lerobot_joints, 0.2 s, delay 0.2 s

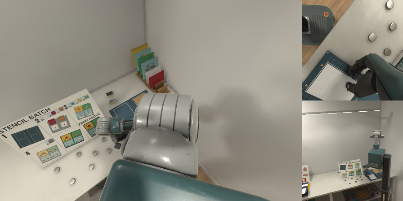R joints -13 25 -10 109 14 -98 -33, 268 -270 47, -45 -57 -68, 46 51 -73, 13, tips 15 33 125, 23 61 125, 6 60 125, -10 41 66, -22 40 59. Torso joints 878. Base. Head -77 57. Camera 67 -72 786, 13 -53 -84, -97 -23 0
{"j1.pos": -12.8, "j2.pos": 24.9, "j3.pos": -10.2, "j4.pos": 109.2, "j5.pos": 14.3, "j6.pos": -98.1, "j7.pos": -33.1, "grip.pos": 13, "thumb_x.pos": 15.2, "thumb_y.pos": 32.8, "thumb_z.pos": 124.5, "index_x.pos": 23.5, "index_y.pos": 60.9, "index_z.pos": 125.5, "middle_x.pos": 6.0, "middle_y.pos": 60.4, "middle_z.pos": 125.4, "ring_x.pos": -9.8, "ring_y.pos": 40.6, "ring_z.pos": 65.7, "little_x.pos": -21.9, "little_y.pos": 39.8, "little_z.pos": 58.7, "t1.pos": 877.7, "forward.pos": 0.0, "left.pos": 0.0, "turn_left.pos": 0.0, "pan.pos": -76.6, "tilt.pos": 56.7}

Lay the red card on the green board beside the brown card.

{"j1.pos": -14.0, "j2.pos": 25.9, "j3.pos": -7.7, "j4.pos": 112.8, "j5.pos": 15.9, "j6.pos": -99.9, "j7.pos": -32.4, "grip.pos": 20, "thumb_x.pos": 15.2, "thumb_y.pos": 29.8, "thumb_z.pos": 124.5, "index_x.pos": 23.5, "index_y.pos": 63.9, "index_z.pos": 125.5, "middle_x.pos": 6.0, "middle_y.pos": 64.4, "middle_z.pos": 125.4, "ring_x.pos": -9.9, "ring_y.pos": 40.9, "ring_z.pos": 65.0, "little_x.pos": -20.9, "little_y.pos": 38.8, "little_z.pos": 59.7, "t1.pos": 877.8, "forward.pos": -0.1, "left.pos": 0.0, "turn_left.pos": 0.0, "pan.pos": -76.7, "tilt.pos": 56.6}
